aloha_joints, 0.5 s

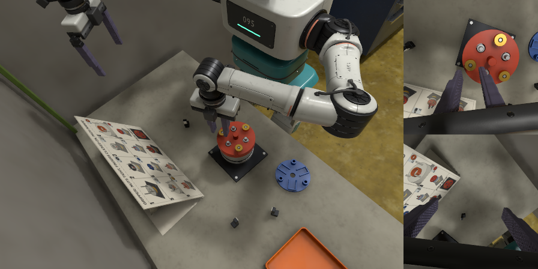R joints 127 22 -105 50 -63 111 -97, 541 -225 362, 0 0 -100, -82 -58 0, 128. L joints 108 37 -92 105 -74 94 -87, 427 139 179, 0 -1 -100, -42 91 -1, 33. Torso joints 367. Base. Camera 654 481 866, -22 -47 -86, -74 65 -16
[1.877, 0.641, -1.611, 1.827, -1.295, 1.640, -1.519, 0.25, 2.213, 0.388, -1.840, 0.870, -1.100, 1.941, -1.693, 1.00, 0.367, 0.000, 0.000, 0.000]

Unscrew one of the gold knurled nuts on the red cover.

[1.825, 0.816, -1.543, 1.884, -1.332, 1.724, -2.554, 0.25, 2.213, 0.388, -1.840, 0.870, -1.100, 1.941, -1.694, 1.00, 0.367, 0.000, 0.000, 0.000]
